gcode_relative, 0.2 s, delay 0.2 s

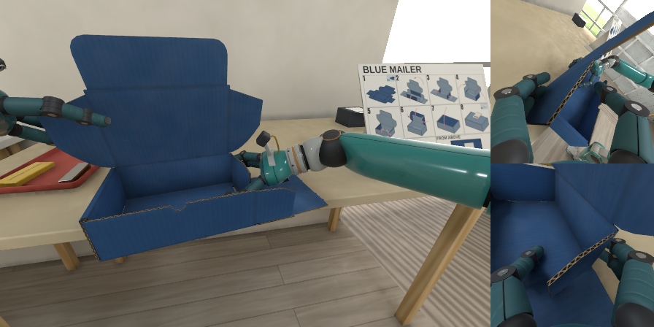R 591 -50 826, 31 87 -39, 95 -23 23, 83, tips 0 -53 145, 12 46 147, -12 47 147. L 552 163 970, 40 -84 -37, -70 -54 47, 69, tips 0 43 146, 12 -41 147, -12 -47 147. Base. Head -11 26. Camera 196 -17 1061, 88 -17 -44, -19 -98 0

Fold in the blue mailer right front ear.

T1 G91 G1 X0.0 Y0.0 Z0.0 A0.0 B0.0 C0.0 S87.2
T1 M100 (thumb) 0.0 2.9 0.2
T2 G91 G1 X15.6 Y-24.9 Z3.4 A0.0 B0.0 C0.0 S64.9
T2 M100 (middle) 0.0 1.6 -0.1
